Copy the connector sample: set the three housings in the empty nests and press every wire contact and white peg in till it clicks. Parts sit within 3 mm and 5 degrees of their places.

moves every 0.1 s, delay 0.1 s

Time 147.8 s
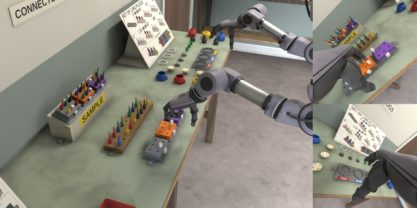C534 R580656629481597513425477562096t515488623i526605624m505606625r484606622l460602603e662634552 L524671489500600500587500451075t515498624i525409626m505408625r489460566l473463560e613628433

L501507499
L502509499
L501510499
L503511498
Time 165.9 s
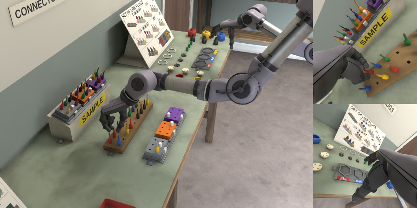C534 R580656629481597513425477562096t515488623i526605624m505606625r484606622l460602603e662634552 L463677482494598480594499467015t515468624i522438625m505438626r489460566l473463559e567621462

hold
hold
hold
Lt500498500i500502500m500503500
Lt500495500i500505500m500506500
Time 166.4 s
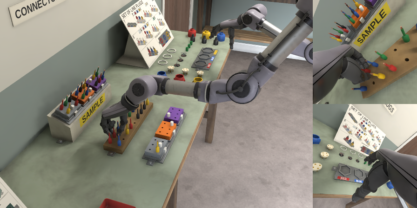C534 R580656629481597513425477562096t515488623i526605624m505606625r484606622l460602603e662634552 L463680482493598480594500467015t515468624i522438625m505438626r489460566l473463559e567621464

hold
Lt500495500i499505500m500506500
Lt501500500i499505500m500501499
Lt500499500i500503500m500502499
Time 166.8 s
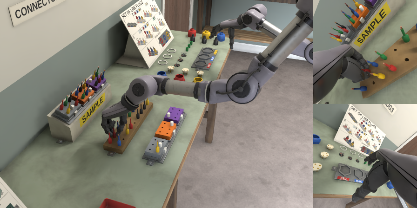C534 R580656629481597513425477562096t515488623i526605624m505606625r484606622l460602603e662634552 L463680482493598480594500467007t515465625i521442626m505443626r489460566l473463559e567621464

Lt502485495i500506497m500507496r500500499l500500499
Lt503472489i499511495m500513494r500500497l500500497
L500499500t503473488i499511495
L500492500t503475489i499512495m500513494r500500497
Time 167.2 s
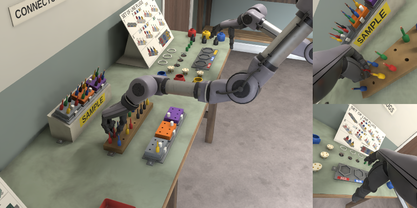C534 R580656629481597513425477562096t515488623i526605624m505606625r484606622l460602603e662634552 L463680482493598480594500467004t515463624i521444625m505444625r489459565l473463558e567621464

L501484499r500500497l500500498
L506478494500496499500i499513495m500514493l500500498
L515477488500491498500t502477490r500500497l500500498
L529478481500484497500r500499497l500500498
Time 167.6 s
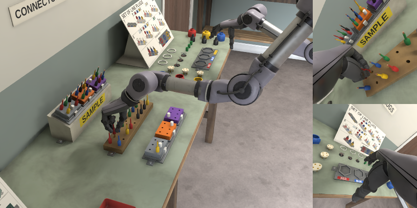C534 R580655629481597513425477562096t515488623i526605624m505606625r484606622l460602603e662634552 L464675481494598480595500469003t515462624i521444625m505444626r489459561l473463555e568622461

L540479474499477497500t503473488i499515494m500515492l500499498
L548482471499473498500t504470485i499516492m500517490r500499497l500499498
L550485471499472500500t504467483i499518492m500519490l500499498
L547494474499474502500r500499498
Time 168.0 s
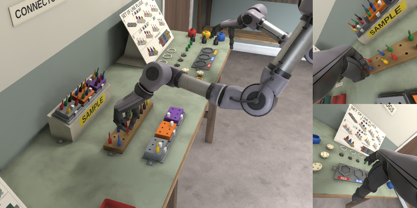C534 R580656629481597513425477562096t515488623i526605624m505606625r484606622l460602603e662634552 L479666472502598479600497496002t515462624i521444625m505444626r488458558l473462553e577625450

L538504479500479503500m500518490l500499499
L524515488500486502500r500499499
L510520495
L501515499l500499499
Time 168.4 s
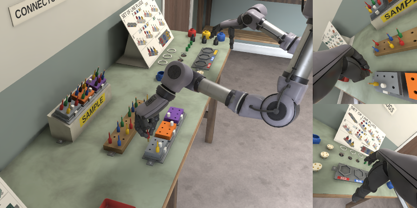C534 R580656629481597513425477562096t515488623i526605624m505606625r484606622l460602603e662634552 L495667463505598480597501526002t515461624i521444625m505445626r488457556l472461552e589627442

L500508500
hold
hold
hold
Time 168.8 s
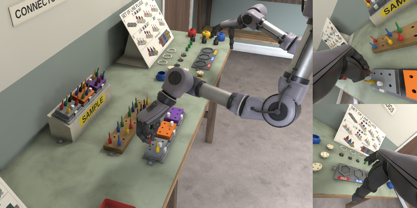C534 R580656629481597513425477562096t515488623i526605624m505606625r484606622l460602603e662634552 L495671463505598480596500527002t515461624i521444625m505445626r488457556l472460551e590628444

L499504500
L499508501
L500509501
L500507500
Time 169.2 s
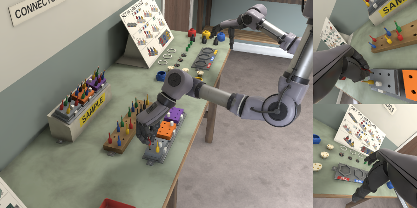C534 R580656629481597513425477562096t515488623i526605624m505606625r484606622l460602603e662634552 L495673463505598480596500527002t515461624i521444625m505445626r488457556l472460551e590629444

L500506500
L500506500
hold
hold
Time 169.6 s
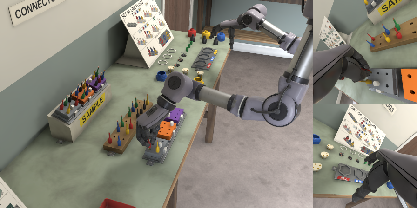C534 R580656629481597513425477562096t515488623i526605624m505606625r484606622l460602603e662634552 L495676463505598480596500527002t515461624i521444625m505445626r488457556l472460551e591629445

hold
L500504500
L501509500
L503513500
